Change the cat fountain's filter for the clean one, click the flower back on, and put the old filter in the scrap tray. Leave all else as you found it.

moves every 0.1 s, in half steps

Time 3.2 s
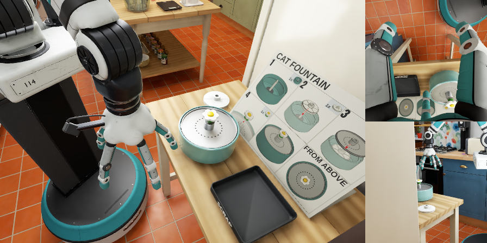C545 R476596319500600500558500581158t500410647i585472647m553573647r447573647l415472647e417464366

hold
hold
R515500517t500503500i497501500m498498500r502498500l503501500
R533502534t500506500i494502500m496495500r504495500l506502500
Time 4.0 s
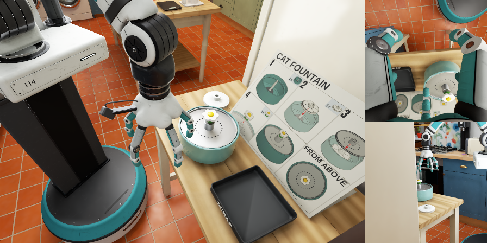C545 R490597332499600500558501581135t500424647i572477647m544561647r456561647l428477647e423466369

R556504556t500505500i490503500m494491500r506491500l510503500
R558504556t500505500i490503500m494491500r506491500l510503500
R560504560t500506500i490503500m494491500r506491500l510503500
R563504562t500507500i490504500m494491500r506491500l510504500
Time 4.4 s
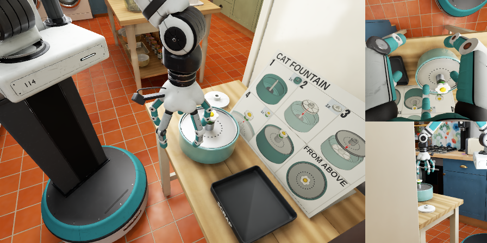C545 R503599345499600500559501581113t500431647i560480647m537550647r463550647l440480647e430469372

R565504564t500508500i489504500m493491500r507491500l511504500
R565504564t500509500i489504500m493491500r507491500l511504500
R567504565t500509500i489503500m493491500r507491500l511503500
R565504564t500509500i489503500m493491500r507491500l511503500
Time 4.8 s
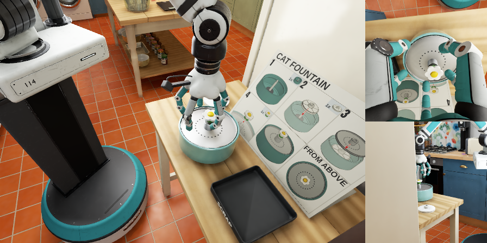C545 R518600359499600500558501581088t500442647i547485647m529540647r471540647l453485647e439474377

R552502552t500509500i490503500m494491500r506491500l510503500
R537500537t500509500i495502500m497495500r503495500l505502500
R517498519t500510500i496502500m498497500r502497500l504502500
hold
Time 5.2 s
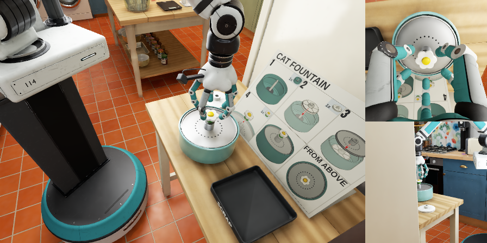C545 R525600366499600500558501581069t500454647i539487647m524533647r476533647l461487647e444477380

Rt500506500
Rt500503499i496501499m497497499r503497499l504501499
Rt500508497i489503496m493490496r507490496l511503496
Rt500502500i500499500m500500499r500500499l500499500
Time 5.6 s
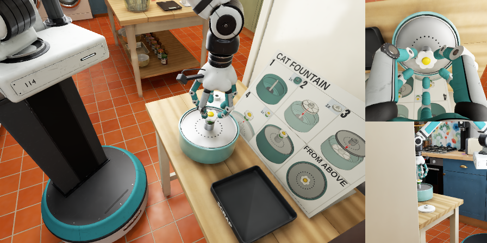C545 R525600366500600500558500581055t500461645i533489645m520528645r480528645l467489645e444477380

Ri503499501m502503501r498503501l497499501
R496496498
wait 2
R496498500
hold
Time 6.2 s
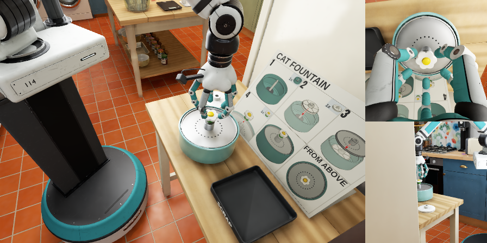C545 R525600366500600500558500581064t500460647i537488647m523532647r477532647l463488647e443477380

R496508500t500504500i496501500m498497500r502497500l504501500
R496528500t500506500i495502500m497496500r503496500l505502500
R496538502i495502500m497496500r503496500l505502500
R498532502t500506500i495502500m497496500r503496500l505502500
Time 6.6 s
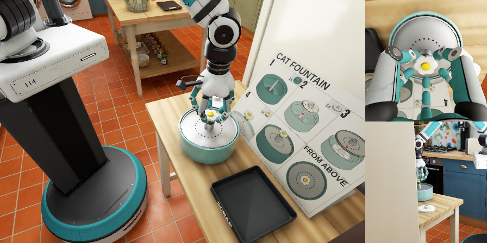C545 R524606366500600500558500581054t500465647i533490647m521529647r479529647l467490647e446479380

R498518500t500505500i495502500m497496500r503496500l505502500
Rt500506500i495501500m497496500r503496500l505501500
Rt500500499i495501500m497496500r503496500l500500499
Ri499500500m497496500r500499500
Rt500508498i492502497m495493497r505492497l509503497
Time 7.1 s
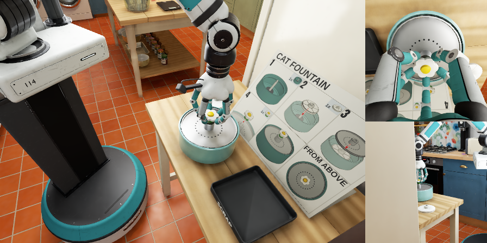C545 R524608366500600500558500581047t500468647i529491647m518525647r481526647l469490647e447480380

Rt500520492i477508488m487482488r515480488l525508488
Rt500529485i465512477m479472478r522470477l537512478
R498494500t500531482i463512473m477469474r524467473l540512473
R498488500i463511474l539511474
R498476500t500529483
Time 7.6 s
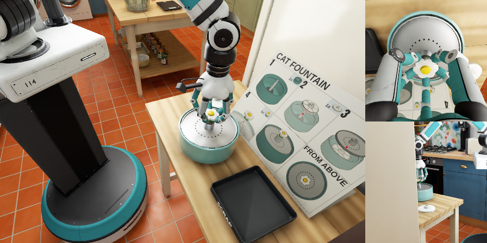C545 R524607366500600500559500581042t500471646i526492646m517522646r482524646l471492646e446480380

R496466500l539510474
R498470500
hold
R498494498
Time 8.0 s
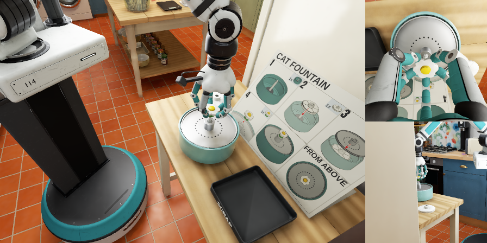C545 R524602366500600500558500581042t500471646i526492646m517522646r482524646l471492646e444478380

hold
Rm476471475l540509474
R503498512
R515496535500498500500
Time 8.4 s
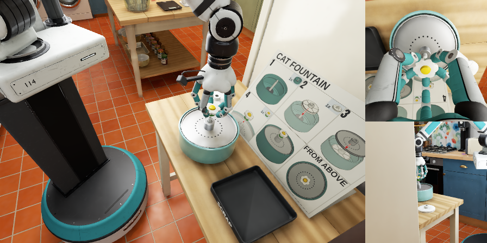C545 R525602368500600500558500581042t500471646i526492646m517523646r482524646l471492646e444478380

R528498560500496500500
R540506581500494500500
R545516593500494498500
R547518599500494498500
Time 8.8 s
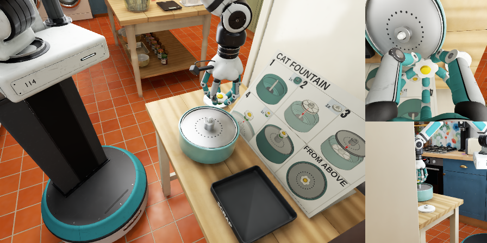C545 R534604386500600500555500584042t500471646i526492646m517523646r482524646l471492646e450482387

R547518599
R549520597502496500500
R549522597502494500500
R547524597
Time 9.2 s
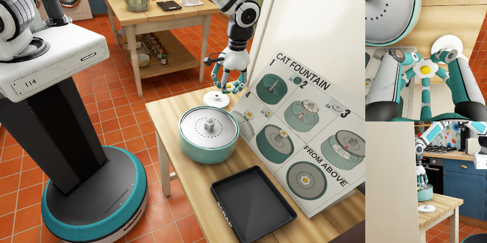C545 R545609407499600500552501585042t500471646i526492646m517523646r482524646l471492646e458492397

R547526597500496498500i464511475m476471475r525468473l540508474
R547530595502496498500
R545536593502494498500
R545544591
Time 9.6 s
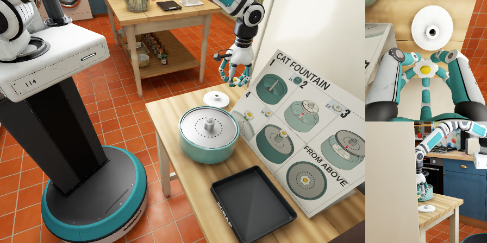C545 R556617427499600500549500587042t500471646i526492646m517523646r482524646l471491646e465507406

R538556579500496498500
R529568562500494498500
R517568537
R507556516
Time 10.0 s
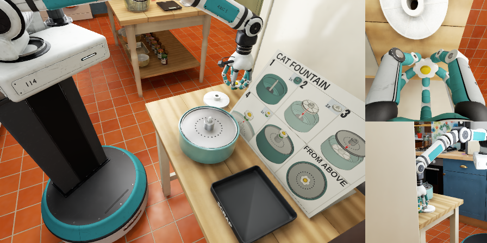C545 R561629439500600499547501588042t500471646i526492646m517523646r482524646l471491646e470528414

R500536502
R496520498
R496508498
hold
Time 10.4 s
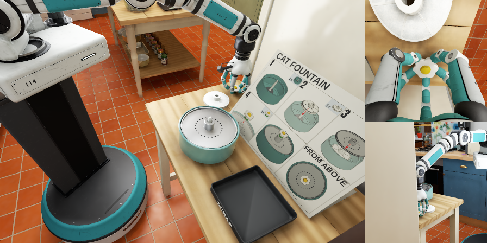C545 R562635439500600500547500588042t500471646i526492646m517523646r482524646l471491646e471533414

hold
R498498498
hold
hold
R496494500t500515493i480506490m486484490r514482489l522504490
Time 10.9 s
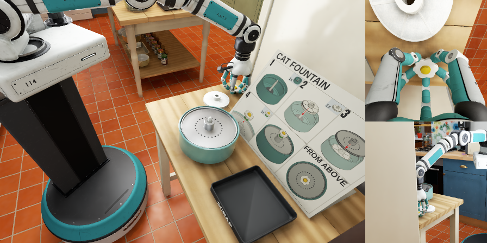C545 R562636439500600500547500588042t500471646i526492646m517523646r482524646l471491646e471533414

Rt500501500i499500500m500499500r500499500l501500500
Rt500499500i501500500m500501500r500501500l499500500
hold
Rt500500499i500500499m500500499r500500499
Rt500500499l500500499
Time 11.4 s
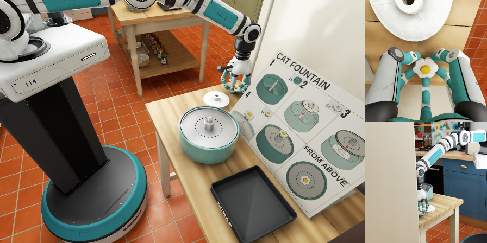C545 R562635439500600500547500588047t500468647i528491646m518525647r481526647l469491647e471533414

Rt500496500i504498500m503503500r498503500l497498500
Rt500491500i510496500m506508500r495507500l492496500
R496496498t500498500i504499500m502503500r500501500l498498500
R496490498t500502500i500500501m499500500l502500500
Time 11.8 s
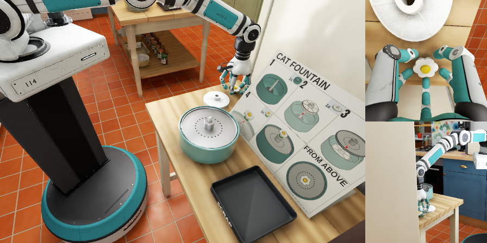C545 R562635439500600500547500588058t500463646i534489646m522529646r478530647l464488646e471532414

R498484498r503497500
R498472500i498501500l503501500
R496462498
R491450489
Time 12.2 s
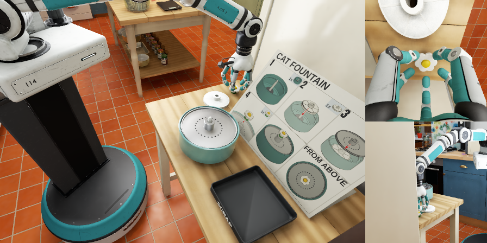C545 R562629439500600500547500588052t500466646i532490646m520528646r480528647l468490646e470528414

R482446473500502500500
R472446450500504500500
R461448429500506502500
R454454417
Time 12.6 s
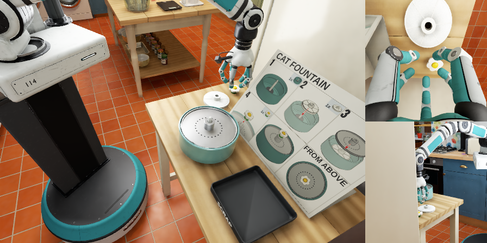C545 R556618427500600500550500587052t500466646i532490646m519528646r480527647l468490646e467512409

R452458413500504500500
R451464411500504500500
R451466411500504500500
R449470411500504502500
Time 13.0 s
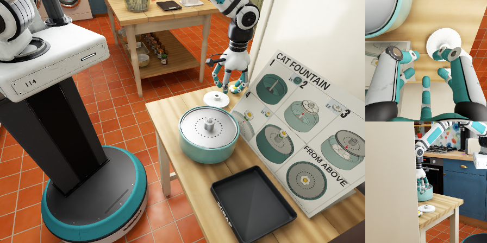C545 R546611408501600501552499586052t500466646i532490646m519528646r480527647l468490646e460496399

R451470411498504502500
R451472411498504500500
R451474411500504500500
R449476409500504502500
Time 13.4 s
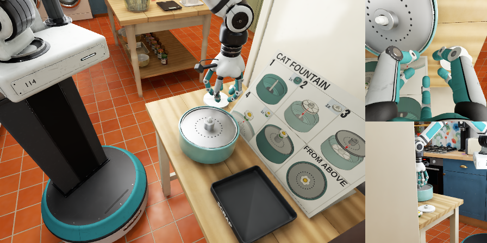C545 R536606389501600501554499584052t500466646i532490646m519528646r480527647l468490646e453485390

R451478409498504502500
R451482411498504500500
R454488415500504500500
R463500432500504500500
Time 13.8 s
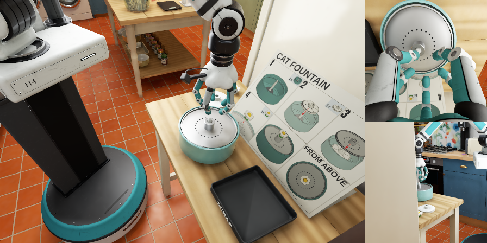C545 R526603370501600501557499582052t500466646i532490646m519528646r480527647l468490646e446479382

R475510456500504500500
R486510479498504502500
R493504492
hold
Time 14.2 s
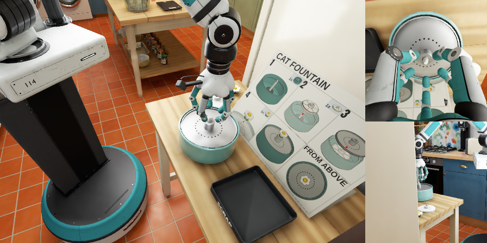C545 R524605366500600500559500581052t500466646i532490646m519528646r480527647l468490646e446479380

hold
R498518500i499500500r500499500
R498538500t500504500i496501500m498497500r503496500l504501500
R498546500
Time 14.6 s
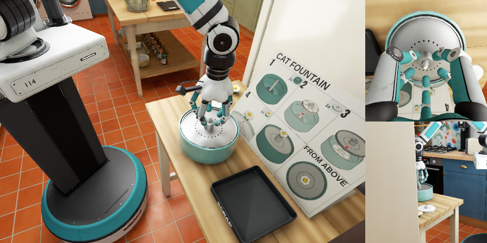C545 R524610366499600500559500581050t500467646i531490646m519527646r481526647l469490646e448481380

R498540500t500504500i496501500m498496500r503496500l504501500
R498530498t500504500i496501500m498496500r503496500l504501500
R498518498t500504500i496501500m498497500r503496500l504501500
R498506500t500504500i496501500m498497500r503496500l504502500
